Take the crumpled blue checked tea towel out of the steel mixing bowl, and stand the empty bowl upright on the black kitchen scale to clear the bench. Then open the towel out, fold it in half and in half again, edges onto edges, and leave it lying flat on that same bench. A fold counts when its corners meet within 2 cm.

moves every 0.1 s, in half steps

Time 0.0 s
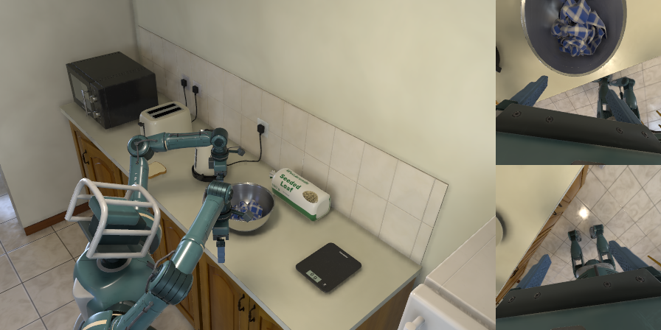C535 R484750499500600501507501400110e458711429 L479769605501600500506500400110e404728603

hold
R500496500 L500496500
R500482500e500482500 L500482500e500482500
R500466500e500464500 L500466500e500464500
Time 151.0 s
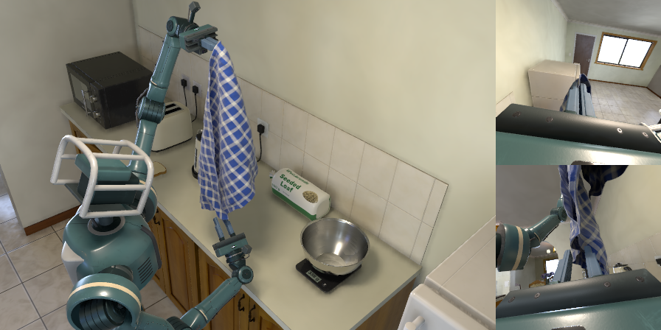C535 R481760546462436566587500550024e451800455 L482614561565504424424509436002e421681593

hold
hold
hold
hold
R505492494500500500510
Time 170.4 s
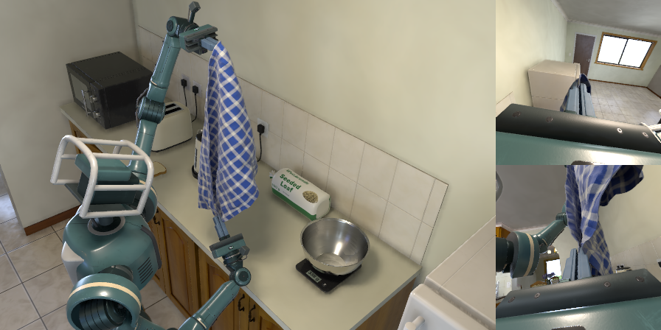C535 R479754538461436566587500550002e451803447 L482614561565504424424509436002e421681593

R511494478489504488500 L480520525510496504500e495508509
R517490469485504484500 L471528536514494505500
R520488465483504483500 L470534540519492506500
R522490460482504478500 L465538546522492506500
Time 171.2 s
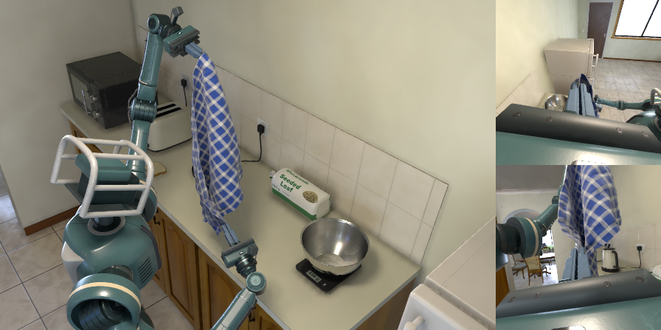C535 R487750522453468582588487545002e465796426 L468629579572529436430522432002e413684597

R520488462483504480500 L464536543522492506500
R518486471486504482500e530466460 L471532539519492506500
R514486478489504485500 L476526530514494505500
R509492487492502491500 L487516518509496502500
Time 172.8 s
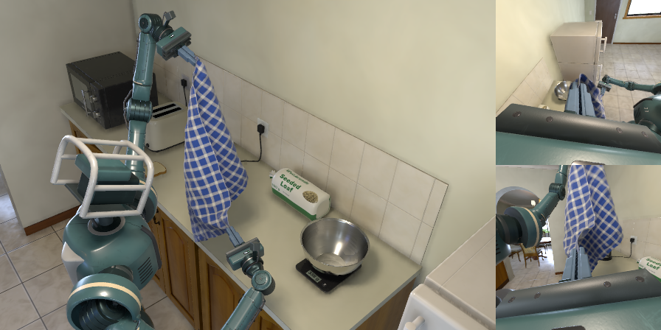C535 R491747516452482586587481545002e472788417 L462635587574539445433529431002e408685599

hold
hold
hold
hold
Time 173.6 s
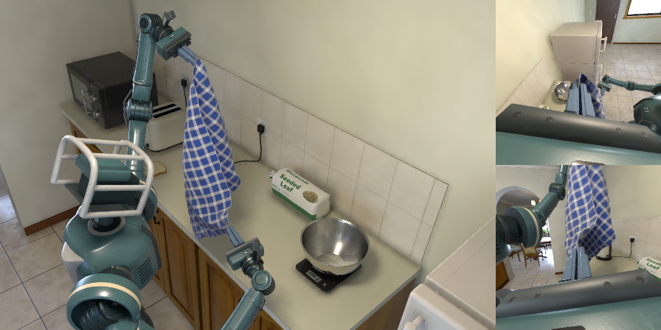C535 R491747516452482586587481545002e472788417 L462635587574539445433529431002e408685599

hold
hold
hold
hold
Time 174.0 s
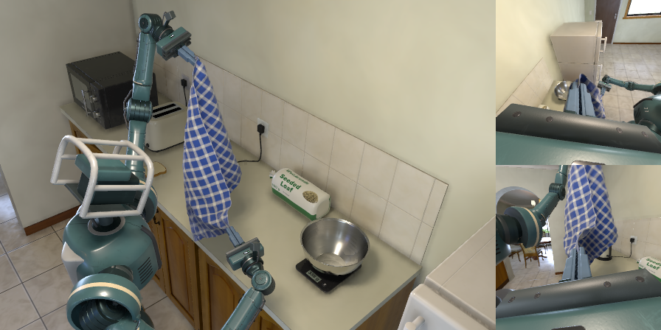C535 R491747516452482586587481545002e472788417 L462635587574539445433529431002e408685599

hold
hold
hold
hold
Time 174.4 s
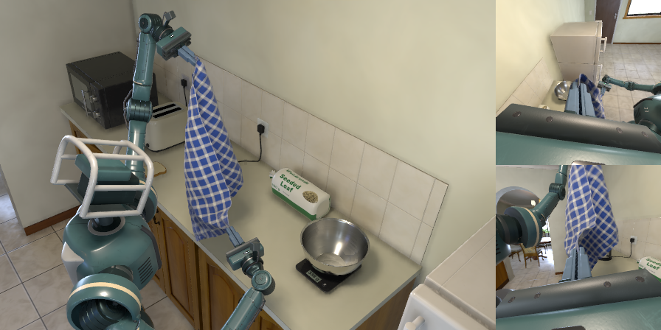C535 R491747516452482586587481545002e472788417 L462635587574539445433529431002e408685599

hold
hold
hold
hold
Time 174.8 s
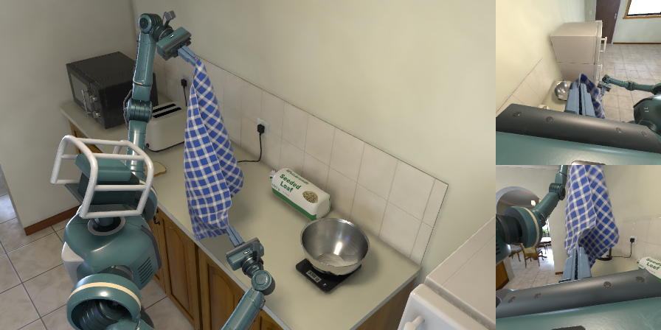C535 R491747516452482586587481545002e472788417 L462635587574539445433529431002e408685599

hold
hold
hold
hold
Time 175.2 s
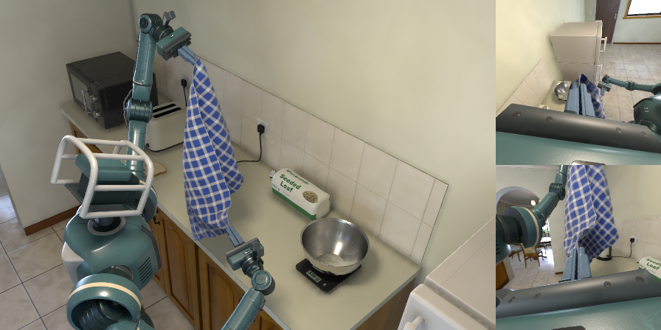C535 R491747516452482586587481545002e472788417 L462635587574539445433529431002e408685599

hold
hold
hold
hold
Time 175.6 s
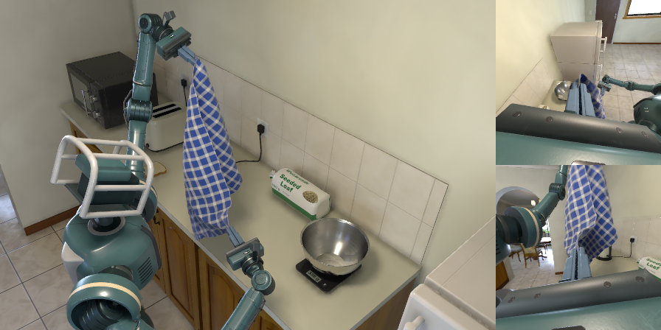C535 R491747516452482586587481545002e472788417 L462635587574539445433529431002e408685599

hold
hold
hold
hold
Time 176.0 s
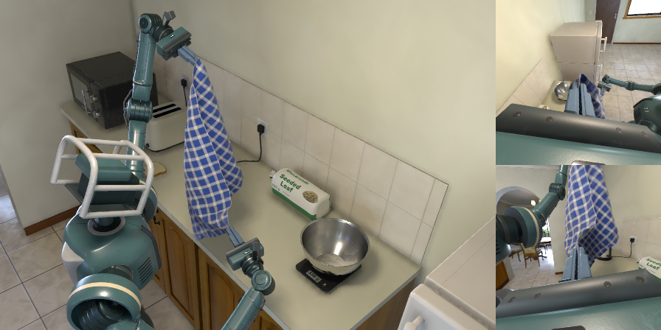C535 R491747516452482586587481545002e472788417 L462635587574539445433529431002e408685599

hold
hold
hold
R511500491495502493500 L487512515507496501500
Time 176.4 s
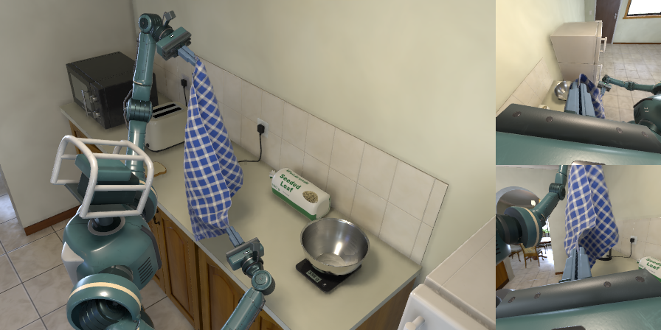C535 R491747516452483586587481545002e472788417 L462635587574539445433529431002e408685599

R523500480489504485500 L472528531516494503500
R531492474483504480500 L461542541520492504500
R537484474480506477500 L456552544523490507500e459524520
R541472475477506474500 L451560550526490507500e434526517
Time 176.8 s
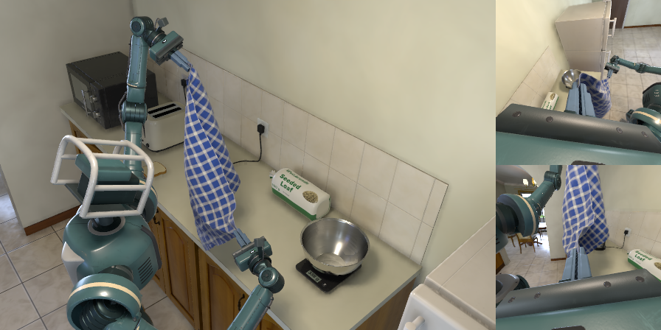C535 R498745510454501589586474544001e477780413 L454644595575549456436537432002e403689602

R545462476476506473500 L447566554527490508500e420526509
R544446480476506470500 L443572559530488508500e417532507
R544434486474508469500 L441576560532488509500e417536504
R541420496473508468500 L439580563532486509500e419540501
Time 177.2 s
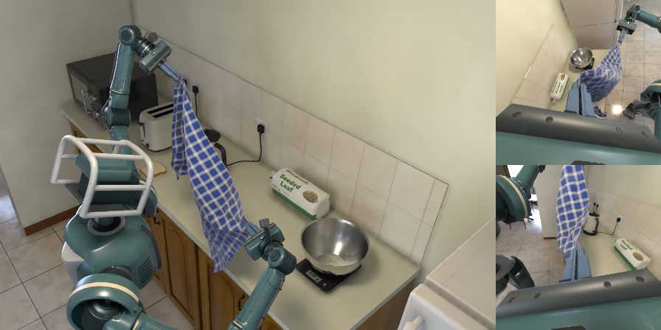C535 R507733507461526588581464546001e485762411 L443659607575561474439548436002e386696604

R534412504473508468500 L437580565532486509500e425546498
R526408515473508468500 L437582565532486509500e430552497
R520408526473508468500 L437580562532486509500e438554498
R509412535474508469500 L440576559532488509500e445556496
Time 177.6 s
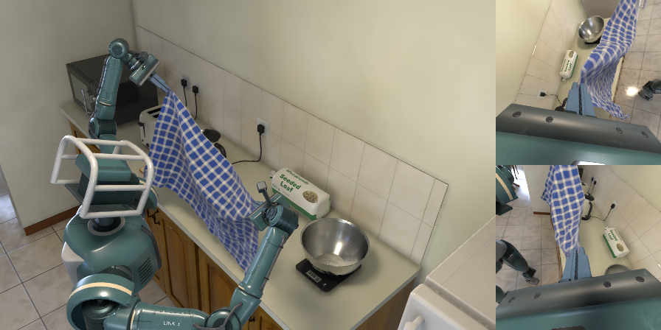C535 R512714510474551582575456550001e491737418 L430676620573569497442558442002e371707604

R502418540476508470500 L444572554529488510500e442550487
R498428538478508473500 L452568545527488508500e439546478
R499436534480506474500 L458564538526490507500e437538468
R500450527482506478500 L469554529522492506500e447534469
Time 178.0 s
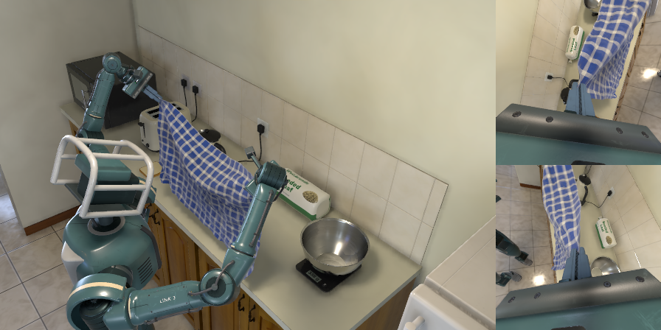C535 R511699518489567574568451554001e488715429 L421690629568571515443565450002e359717600

R501462520485504481500 L478544518516492506500e465530480
R502478510 L489526509510496504500e482518490
R502492504498502496500 Le496510499
hold
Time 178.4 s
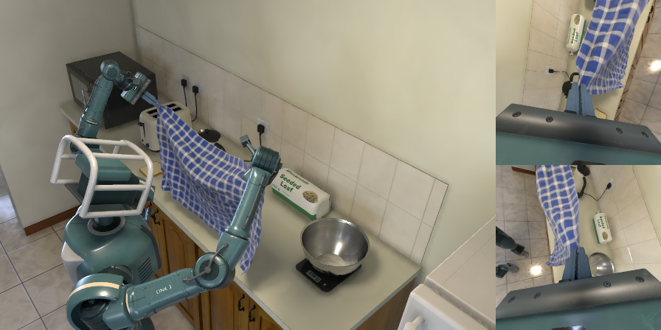C535 R511695520495571570567450555001e484707435 L419695631567572521443567452002e354722597

hold
hold
R499500499500498500500 E504505
E517523
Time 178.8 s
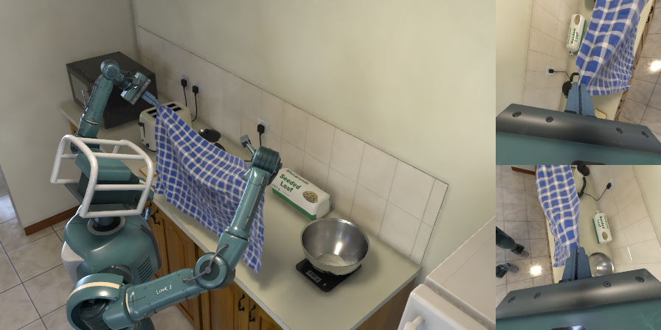C535 R511695520495571570566450556001e484707434 L419695631567572521443567452002e355722597

E533545
E542558
E535549
hold
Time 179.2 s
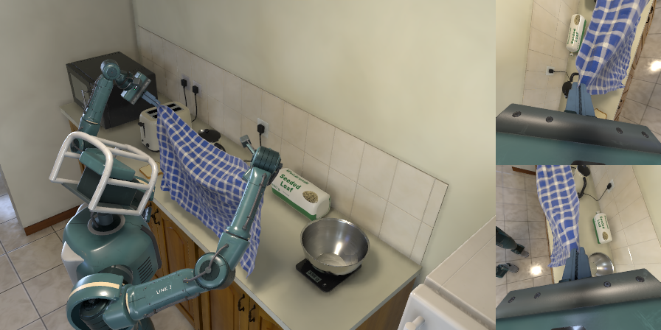C535 R511695520494571570566450556001e484707435 L419695631567572521443567452002e355722597

hold
hold
hold
hold
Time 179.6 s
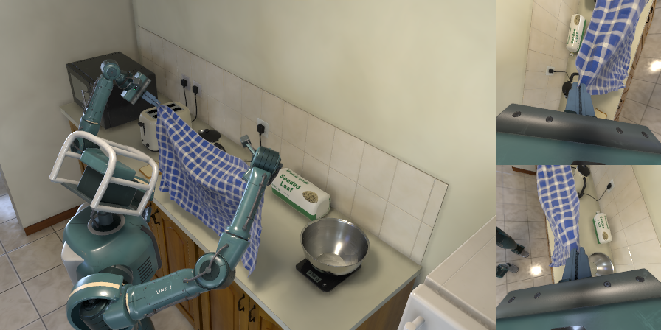C535 R511695520494571570566450556001e484707435 L419695631567572521443567452002e355722597

hold
hold
hold
hold
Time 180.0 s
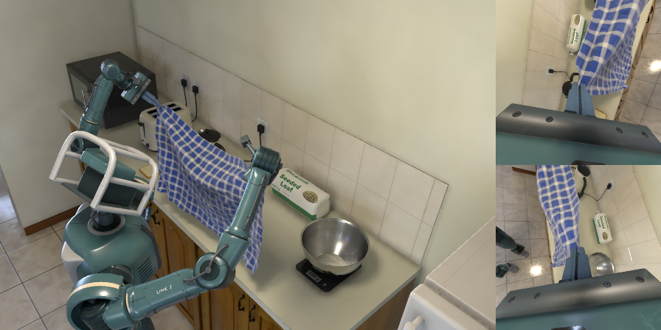C535 R511695520494571570566450556001e484707435 L419695631567572521443567452002e355722597

hold
hold
hold
hold
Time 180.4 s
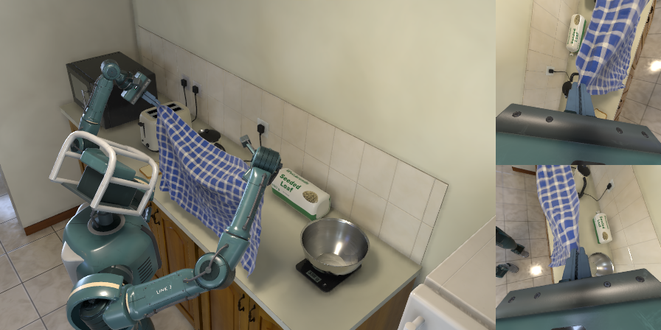C535 R511695520494571570566450556001e484707435 L419695631567572521443567452002e355722597

hold
hold
R500502500 L498502501501498502500
R497510502498500501500 L495510504499498506500
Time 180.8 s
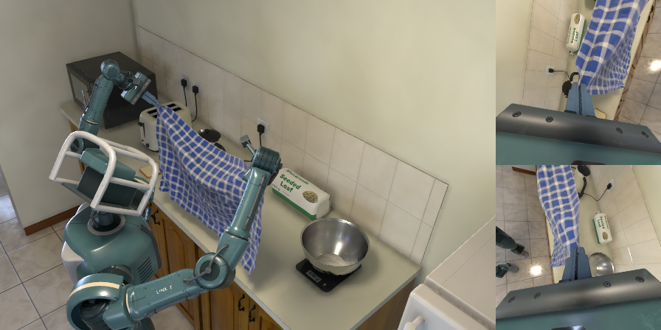C535 R511696520494571570566450556001e484707435 L418695631566572522443567452002e355722597

R494520505495500504500 L489520509499496511500
R489534509495500507500 L482534516498492520500
R484546512492500509500 L478546520497490525500
R484550512492500509500 L476550521497490528500
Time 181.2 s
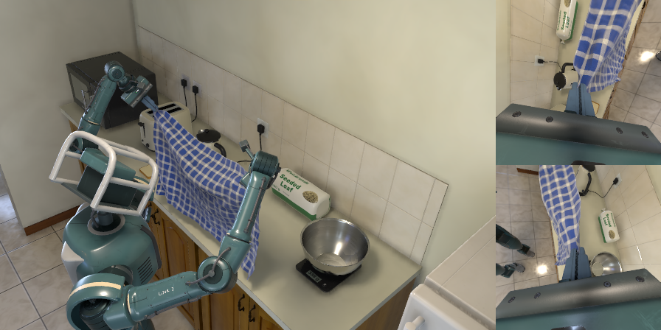C535 R509703522491574567569456558001e486710435 L415703635553581523437557447002e354721596

R483548514492500509500 L476546521497490528500
R486538511493500508500 L481538518497492522500
R491526507495498507500 L486526511497496515500
L492514506499498508500
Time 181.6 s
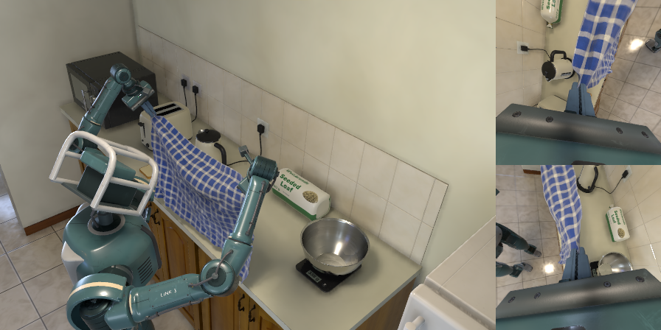C535 R507710524487576564571462560001e487714436 L411710638540588524432546443002e353720595

R498504501
hold
hold
hold
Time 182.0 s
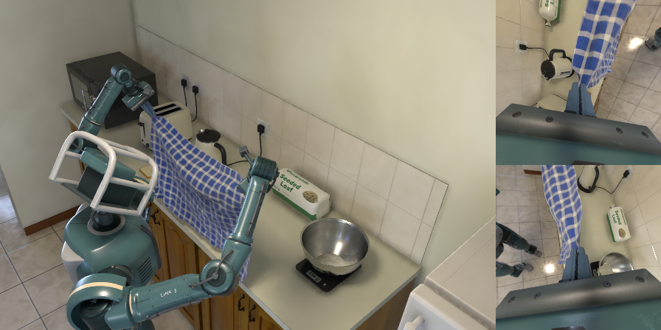C535 R506711524487576564571463560001e487714436 L411710638540589524432546443002e353720595

hold
L500498500498500501500
hold
hold
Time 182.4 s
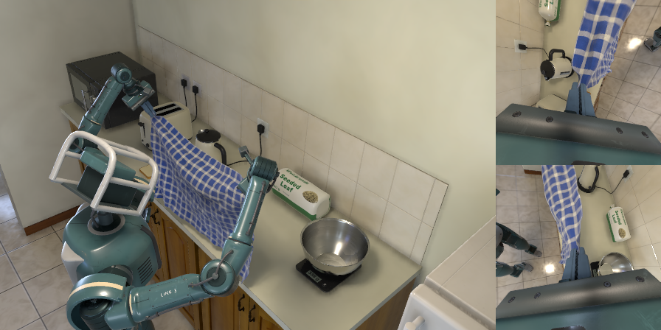C535 R506711524487576564571463560001e487714436 L411710638539589524432545443002e353720595

hold
hold
hold
hold
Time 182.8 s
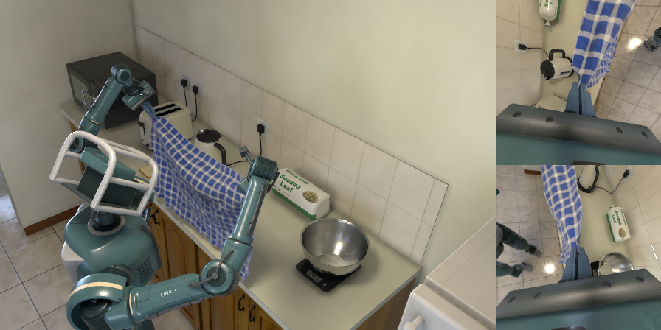C535 R506711524487576564571462560001e487714436 L411710638539589524432545443002e353720595

hold
hold
hold
hold
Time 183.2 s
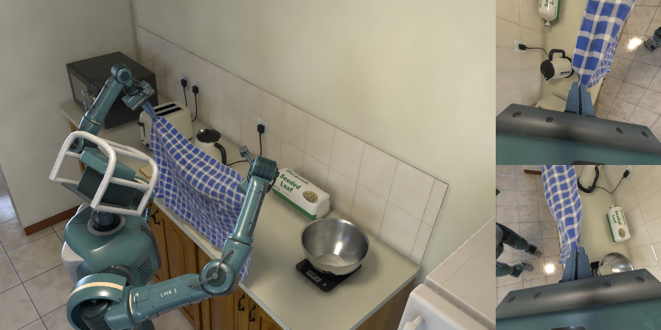C535 R506711524487576564571462560001e487714436 L411710638539589524432545443002e353720595

hold
hold
hold
R506516508500500497500 L506516508
R514532514503500495500 L512532518500500503500e500512503
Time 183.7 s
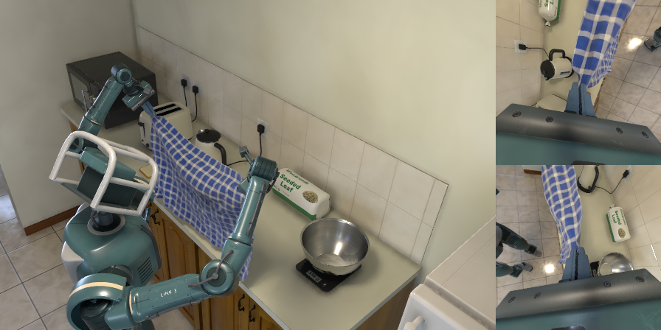C535 R507711525487576564571462560001e487715436 L412711638539589524432545443002e353720596

R520540522505500493500e508522497 L520540525498500504500e500502497
R527538524507500492500 L522538528e500490497
R531534526507500489500 L527534527497500502500e505494503
R534530529507500487500 L531530529497500502500
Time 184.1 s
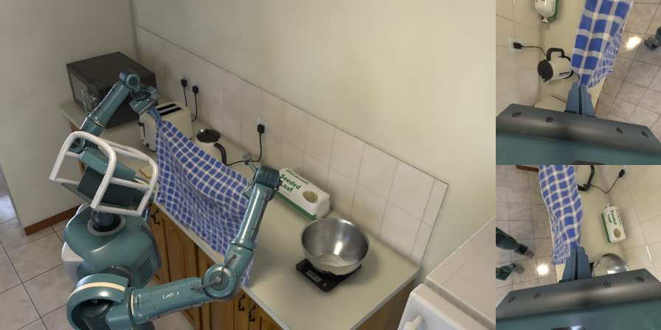C535 R512719530491574567568456558001e489720437 L416719644538590522431543442002e354720596

R536530533509502485500 L538530531497500505500
R536532530509502485500 L536532533497500505500
R536536530510502484500 L536536530497500505500
R536538530509502483500 L535538531498500504500
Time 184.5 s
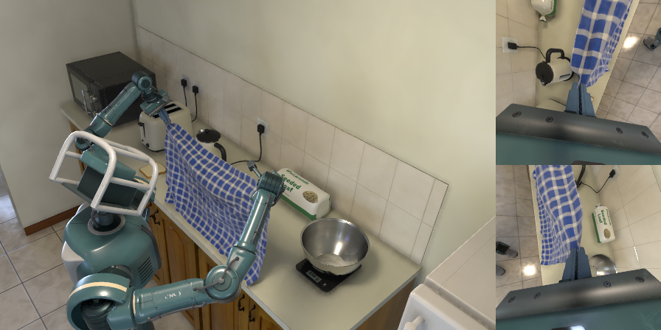C535 R520726536500570572564445554001e489724439 L424726651534592520430539441002e359720601

R535542531509504483500 L536542530498500504500
R535546528508504484500 L534546529498500504500
R534548527508502484500 L534546527497500502500
R533546525510502484500 L531546526497500502500
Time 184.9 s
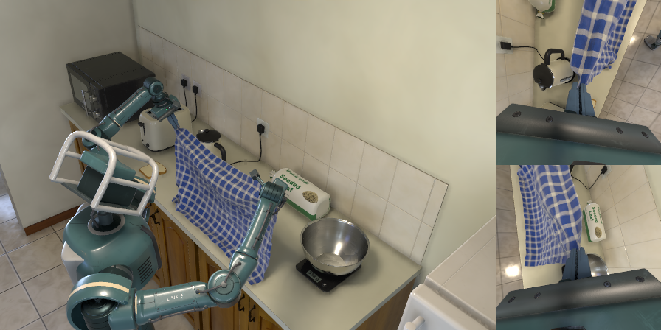C535 R527735542509565575558435549001e490731441 L431735657532593518429536440002e364722605

R529542523509502485500 L527542524498500504500
R522534518506502488500 L522534518
R512518511 L513520510
R505506503
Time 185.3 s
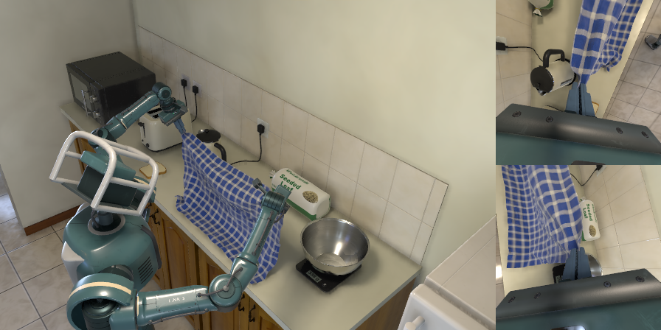C535 R532743547515561578553429546001e490736442 L436742661531594517428535440002e368723607

R500500500502502499500
hold
hold
hold
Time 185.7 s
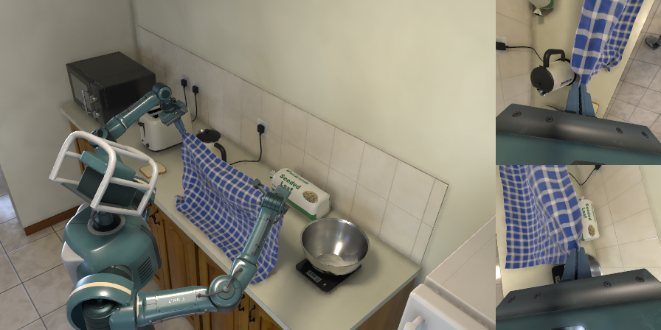C535 R532743547516560578553428545001e490737442 L436742661531594517428535440002e368723607

R500498500
hold
hold
L500500500498500501500
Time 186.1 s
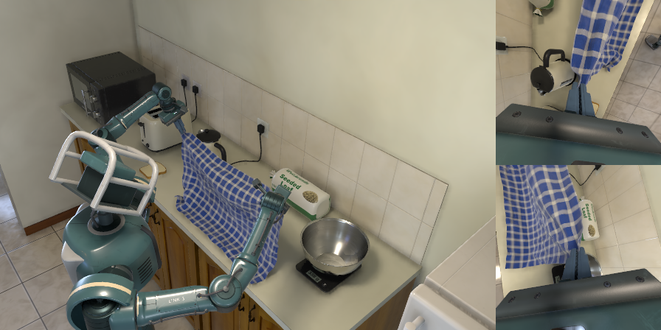C535 R532743547516560578553428545001e490737442 L436742661531594517428535440002e368723607

hold
hold
hold
hold
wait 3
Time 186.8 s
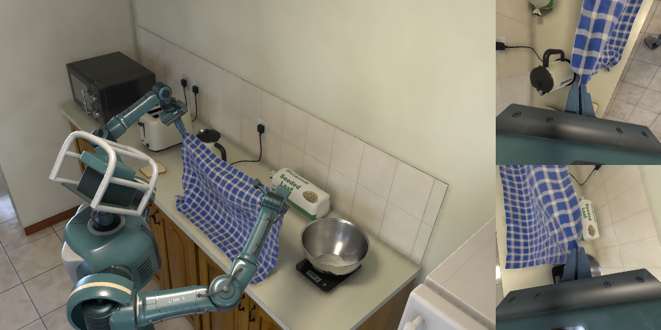C535 R532743547516560578553428545001e490737442 L436742661531594516428534440002e368723607

R511510507503502495500 L509508508
R520520515507504487500 L521518519
R530532525511506481500e500522503 L532528528
R534536529511506478500 L536532533
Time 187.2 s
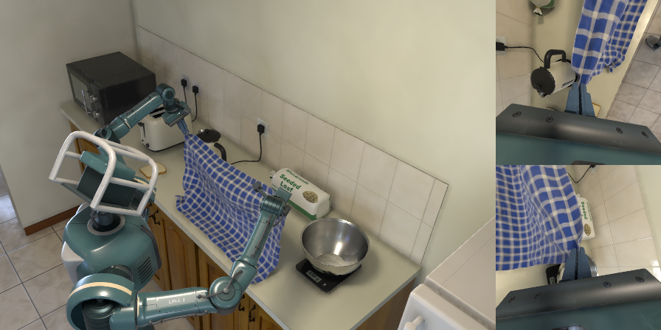C535 R535746549522556580549422540001e490739442 L440745664531594516428534440002e372724610

R535536531513508477500 L537532534
R536536530514508476500 L539532536
R534536529514508476500 L540534535
R532534528513508477500 L539532533
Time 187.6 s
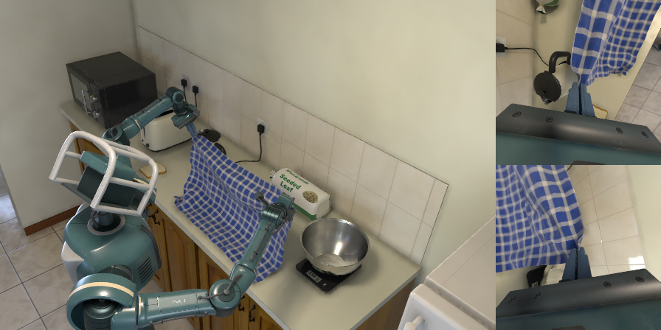C535 R543754556535543583537412530001e488746446 L448752671531594516428534440002e380726614

R529528523511506481500 L531526526
R522520518507504487500 L523518520
R512512508504504492500 L512510511
R502504503502502496500
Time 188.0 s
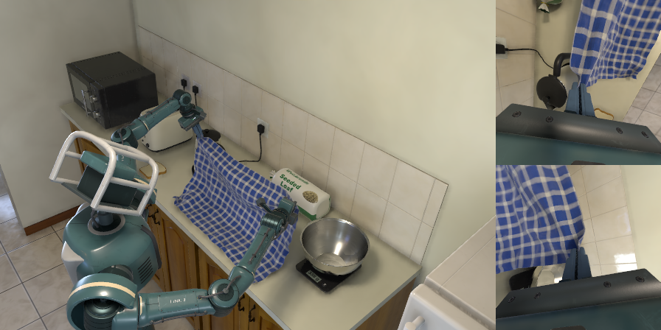C535 R547759560542535584529407524001e487750449 L453757676531594516428534440002e386728616

hold
hold
hold
L500500500
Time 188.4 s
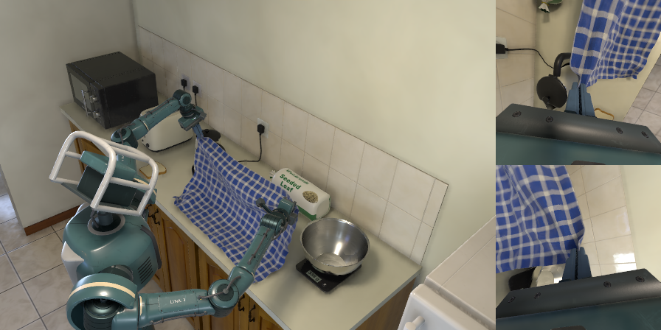C535 R547759560542535584529407524001e487750449 L453757676531594516428534440002e386728616

hold
hold
hold
hold
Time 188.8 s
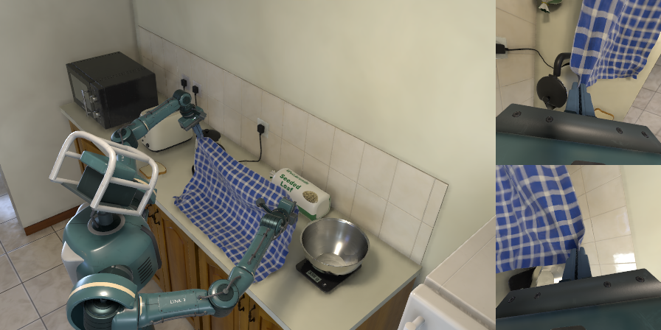C535 R547759560542535584529407524001e487750449 L453757676531594516428534440002e386728616

hold
R508516507503506495500 L509516505502500499500
R517532512506510488500 L520534512500500497500
R523548520509514483500 L528548519499502496500
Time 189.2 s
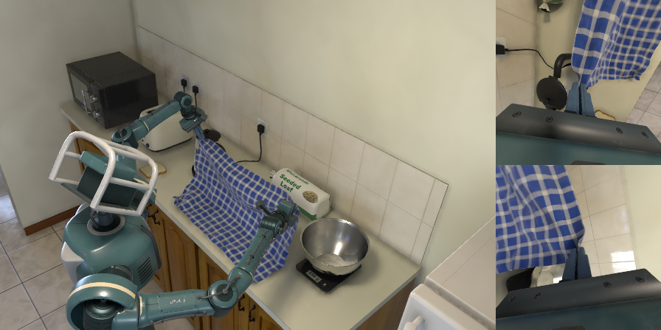C535 R549762561546531583526406521001e486752451 L455760677532593517428535440002e387728616

R527552522509516480500 L530556522499502496500
R523554523511516481500 L528558519501500494500
R519554518508514484500 L521560514502500493500
R505558506502506496500 L504560502505500493500
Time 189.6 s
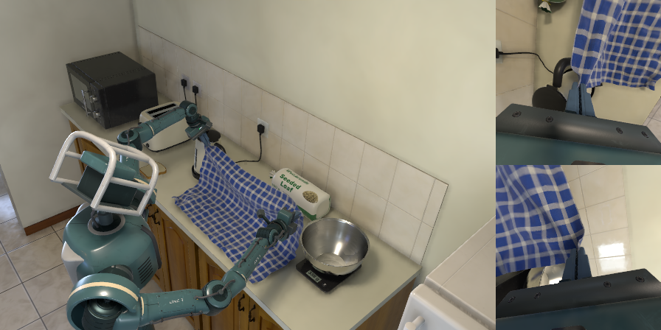C535 R554773565558520579516402513001e480762459 L461772681536592517429538440002e390730617

R491558492493496508500 L487560490506500495500
R479554476489488519500 L469556476506500495500
R468550466486484524500 L461552470505500496500
R460552463486484527500 L457552465505498496500
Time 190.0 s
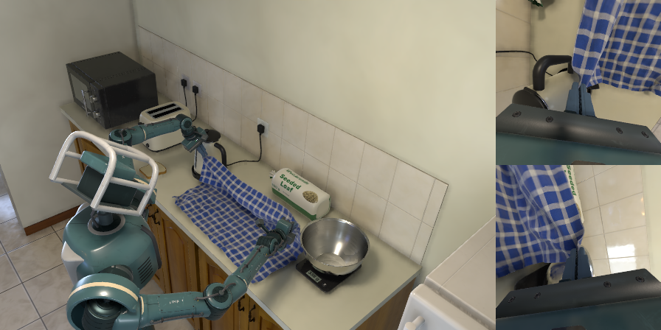C535 R550785562551530581525405520001e483761454 L456784677539590521431543442002e381728614

R460552465486484527500 L460550468505498496500
R465544472489486524500 L466542473505500496500
R474530480491488517500 L475530481504500499500
R484516490495492509500 L487516490
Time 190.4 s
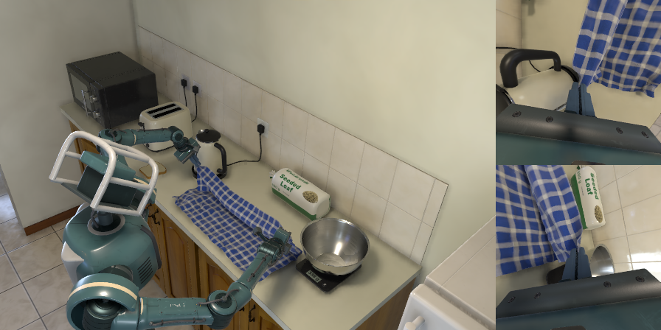C535 R543793556536544582537412531001e485760446 L449793672541588525433547443002e372725610

hold
R500500500498500501500
R500500500 L500500500
hold
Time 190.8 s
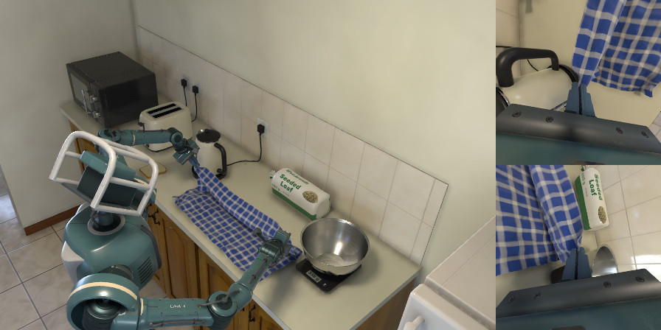C535 R542794555535546582538413532001e486760446 L449794671540588525432547443002e372725610

hold
hold
hold
hold
L500500503
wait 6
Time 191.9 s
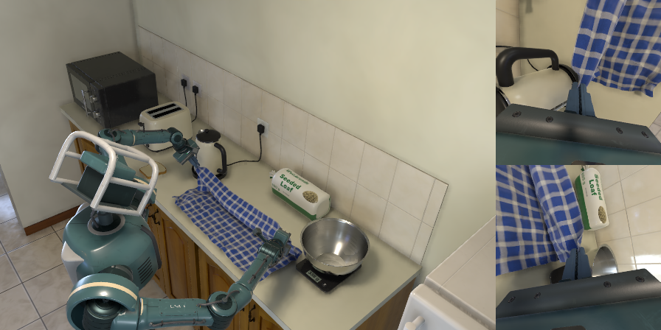C535 R542794555535545582538413532001e486760446 L449794672540588525432547443002e372725610

R503478500 L500478500498500501500
R504452499502502499500 L503452500495500504500
R506426498502504496500e516454488 L503426500495500507500
R506414495502502496500e516448485 L503412498493500508500
